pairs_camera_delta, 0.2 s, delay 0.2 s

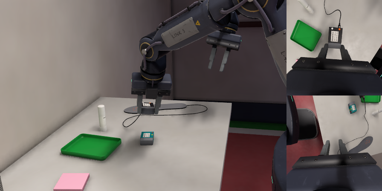R 255 -99 1126, -26 96 8, -91 -27 30, 30. L 14 41 981, -8 77 63, 100 4 8, 41. Camera 1241, -6 -95 -31

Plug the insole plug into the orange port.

R: position x=+0 y=-1 z=+0 rotation rx=+0.1 ry=+0.0 rz=-0.1 | L: position x=-78 y=+8 z=+7 rotation rx=+1.7 ry=-15.2 rz=-8.2 grip=-10
